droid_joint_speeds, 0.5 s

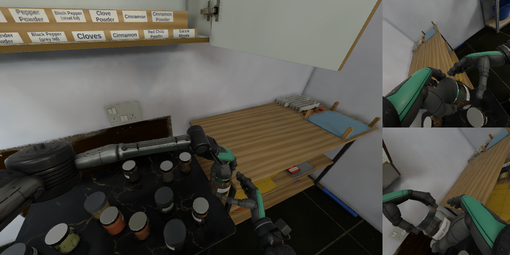R joints -29 23 -11 111 42 12 60, 407 -154 967, 64 77 -7, 77 -64 1, 96, tips 16 -14 122, 21 108 123, 4 108 124, -13 109 120, -28 105 102. L joints 71 19 -86 95 61 -54 16, 433 -114 1009, 1 2 -100, -47 88 2, 65, tips 16 -8 125, 23 -89 126, 5 -88 125, -14 -82 122, -27 -84 109. Torso joints 393. Base. Head 0 36. Camera 94 0 1468, 81 0 -59, 0 -100 0

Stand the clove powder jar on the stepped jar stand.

[0.17, -0.23, -0.06, -0.10, -0.05, -0.12, -0.13, 0.00, 0.000, 0.000, 0.000, 0.000, 0.000, 0.000, 0.000, 0.000, 0.000, 0.000, 0.000, 0.000, 0.000, 0.000, 0.000, 0.00, 0.00, 0.01, -0.02, 0.07, 0.01, -0.12, 0.48, 0.001, -0.002, 0.000, -0.001, 0.000, 0.000, 0.000, 0.000, 0.000, 0.002, -0.001, 0.000, 0.000, 0.000, 0.000, 0.000, 0.000, 0.000, 0.000, 0.00, 0.00]
